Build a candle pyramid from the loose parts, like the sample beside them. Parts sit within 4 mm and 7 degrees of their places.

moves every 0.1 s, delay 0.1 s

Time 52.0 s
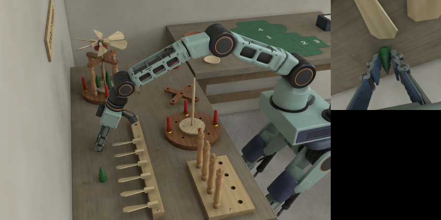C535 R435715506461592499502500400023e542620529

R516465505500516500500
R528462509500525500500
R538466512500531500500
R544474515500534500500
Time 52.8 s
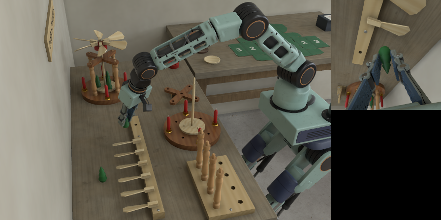C535 R463692515471592527430499429023e563599516

R542488514500536499500
R542489513501536499500
R543489513500535499500
R543489513500535499500
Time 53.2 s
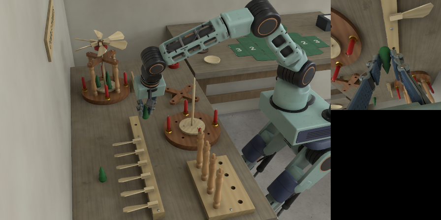C535 R481687521489592537403499474023e570595512

R545491514500535499500
R546495513500535499500
R546504514500534499500
R543514513500533499500
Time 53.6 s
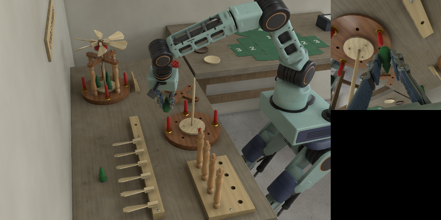C535 R501684527508592537403499525023e576590512

R535528510500530499500
R526538507500527499500
R516537505500520499500
R508527503500511499500
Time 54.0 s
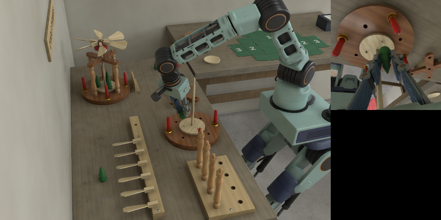C535 R515697531525592530423500564023e576591512

R503513501500505500500
R501504500e498499503
hold
hold
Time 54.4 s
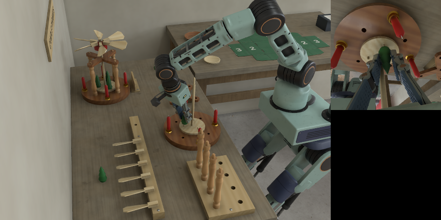C535 R516702532527592528428500569023e573593512

R499500500
R499502500
R499505499
R499506499
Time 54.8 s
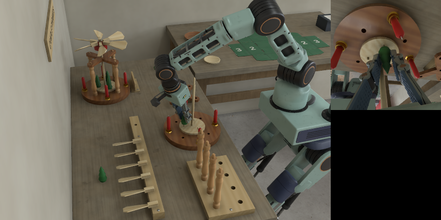C535 R516703532527592528428500569023e573593511

R499505500
R500505500
R501506500
R500506500
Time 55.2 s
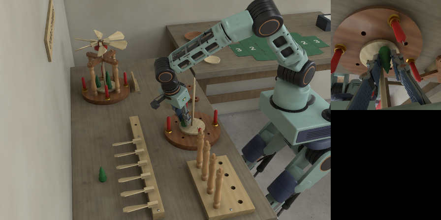C535 R516705531527592528428500569023e572594511

R500505500500500500513
R500503500
hold
hold
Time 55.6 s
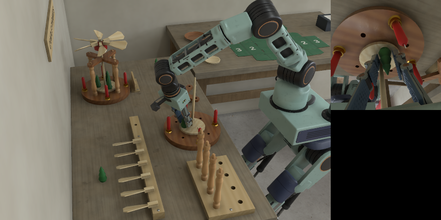C535 R516707532527592528428500569036e571595510

hold
hold
hold
R497491497
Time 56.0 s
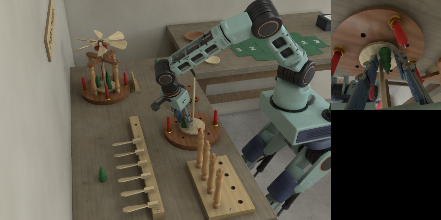C535 R516707532527592528428500569037e571595510

R494481494
R493475493500498500500
R493473493500496500500
R493468493501489499500
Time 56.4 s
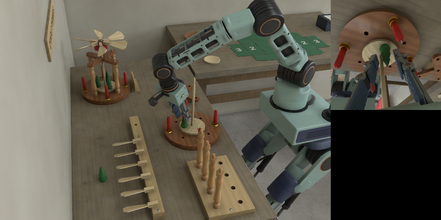C535 R513698529526592529426500568037e573594511

R491467491501482499509
R482476483501476499500
R474490475501473499500
R468500469502468499500
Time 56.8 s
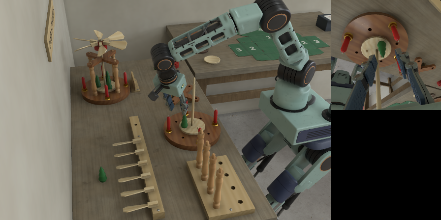C535 R507687523518592536410500544045e576591511

R467503467502466500500
R468504469501465500500
R468505470501464500500
R469505470501465501500
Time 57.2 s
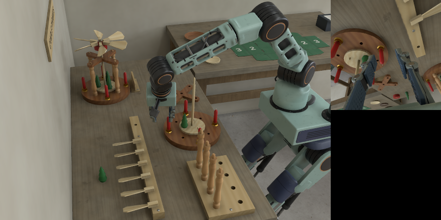C535 R491688508495590542401501487046e574597505

R469504469501465501500
R469504470501464501500
R469504471501464501500
R470504470500465502500
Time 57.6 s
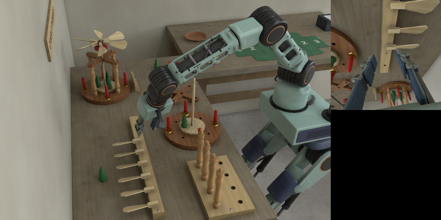C535 R480690496476590537418501443046e573598504

R468504469500464502500
R467504468500464501500
R466505466500465501500
R464508464500466502500
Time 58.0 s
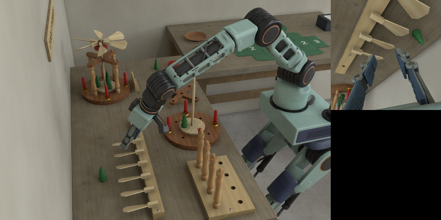C535 R464692480458589517464501407046e567601506

R465512465500468502500
R474516474499476501500
R485517486499485501500
R494511494499492501500
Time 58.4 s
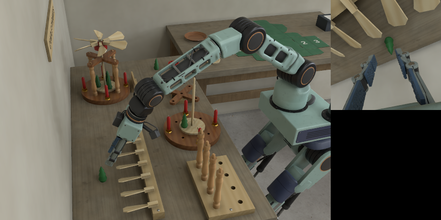C535 R453697469453588502498501400046e560607508

hold
R500500501
hold
R499502500
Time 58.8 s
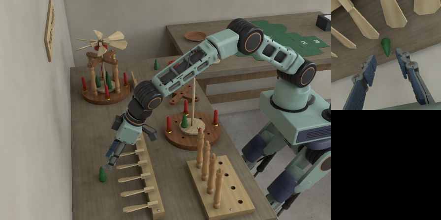C535 R452699468453588499502500400046e558609509

R496511499
R492522498
R487530498
R485531499
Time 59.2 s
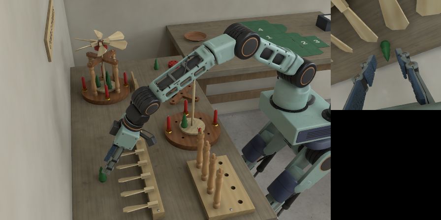C535 R449707467453588499502500400046e554615508

R487525500
R491516500
R495507500
hold
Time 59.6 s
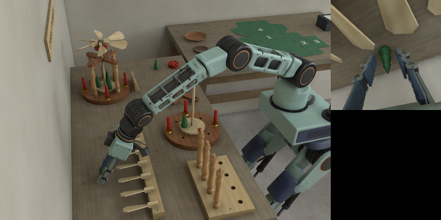C535 R445715467453588499502500400046e550622507

R500500500
R501500500500500500460
R500500500500500500460
R500500500500500500460
R500500500500500500462
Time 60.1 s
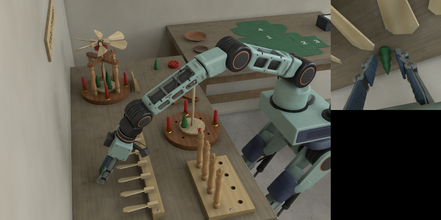C535 R445715467453588499502500400038e550622507

hold
hold
hold
hold
R501488501500501500500
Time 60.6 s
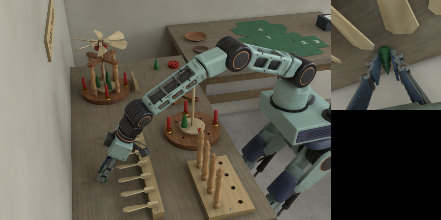C535 R445715467453588499502500400023e550622507

R502473502500504500500
R510458506500508500500
R520453511500512500500
R534458519500516500500
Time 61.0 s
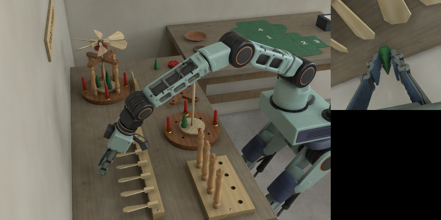C535 R446705469453588502496500400023e554617507

R545471527500518499500
R551484532501520499500
R555493534501521499500
R556498534501522499500
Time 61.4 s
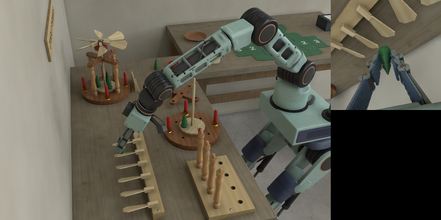C535 R464691479454588513471499404023e569598507

R556499534500523499500
R556499534500524499500e531479507
R557499534501524499500e529481510
R556499534501523499500
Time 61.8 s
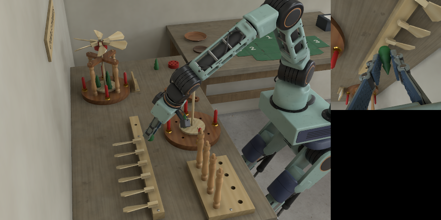C535 R488690494461588527442499419023e585587509

R556499533501522499500
R556499533500522499500
R556499533500521499500
R553501533501519498500
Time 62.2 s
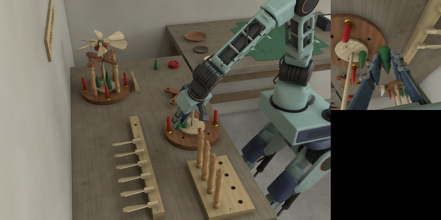C535 R513689508471588538419498442023e598579516

R545505532501517498500
R527516529501514499500
R509525525500511500500
R499528516500508499500
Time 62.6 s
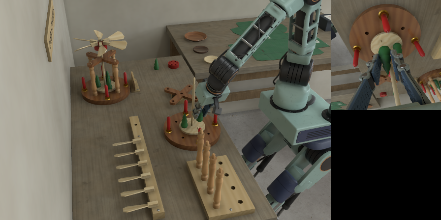C535 R531693524483588544406499466023e602576522

R496525508500505500500
R497515503
R500505501
R501500500
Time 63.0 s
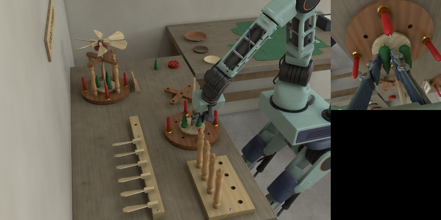C535 R530702527486588545404500472023e598579517

hold
hold
hold
R500501500
R500503499501500499500
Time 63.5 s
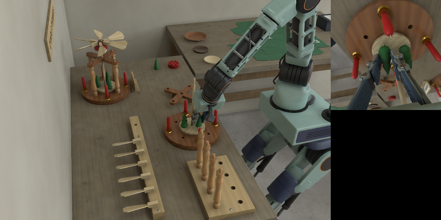C535 R530702527486588545404499472023e599578517

R500505499
R499506499
R500506500
R500506500
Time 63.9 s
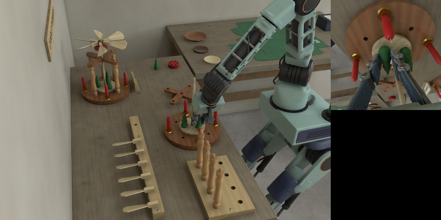C535 R530704527487588546404501472023e597580515

R500506500
R500505500500500500513
hold
R500501500
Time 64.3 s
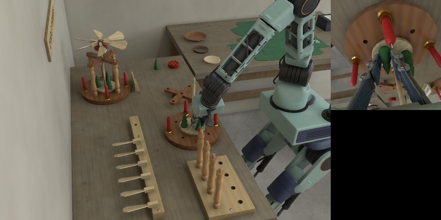C535 R530706527487588546404501472025e596581514

hold
hold
hold
R502490495
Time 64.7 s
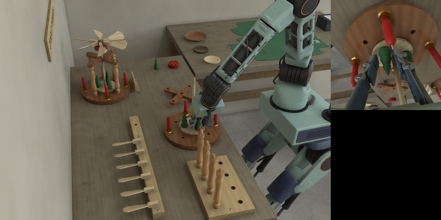C535 R530707527487588546404501472037e596581513

R503481490
R504474487
R503470488500500500509
R502459490
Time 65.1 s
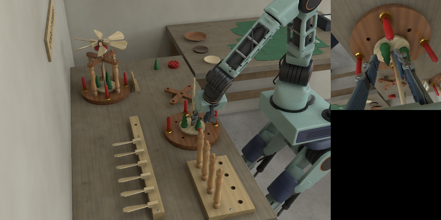C535 R531696522486588545404500472038e601577519

R502447494500500499500
R501439498499500499500
R500437500
R498438504499501499500
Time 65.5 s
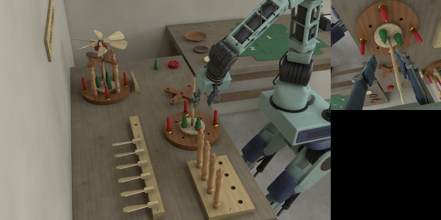C535 R532671520487589544404500471046e609572532

R495441509
R488453523
R481471536500500500500
R474493546499500500500
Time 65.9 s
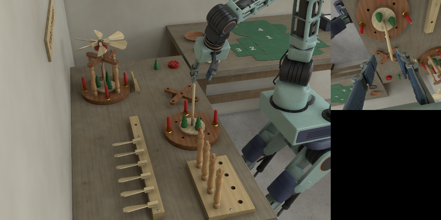C535 R528652527487589543404500472046e611571539

R470510553
R470519554500500500500
R470522553499500500500
R471522553
